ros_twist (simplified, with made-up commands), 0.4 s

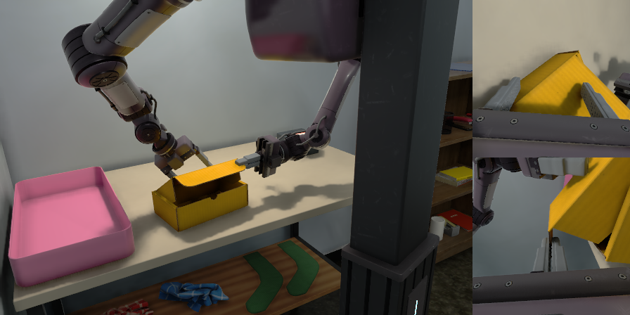R 340 -46 135, 12 99 0, 20 -2 -98, 2. L 480 6 84, -11 -60 -79, -60 -60 54, 91. Base. Camera -373 616 500, 70 -63 -33, -68 -73 -5

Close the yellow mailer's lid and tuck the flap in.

right_twist: {linear: {x: 0.000, y: -0.001, z: 0.003}, angular: {x: 0.00, y: 0.04, z: 0.01}}
right_gripper: {position: 0.026}
left_twist: {linear: {x: 0.000, y: 0.000, z: 0.000}, angular: {x: 0.00, y: 0.00, z: 0.00}}
left_gripper: {position: 0.091}
cmd_vel: {linear: {x: 0.000, y: 0.000}, angular: {z: 0.000}}
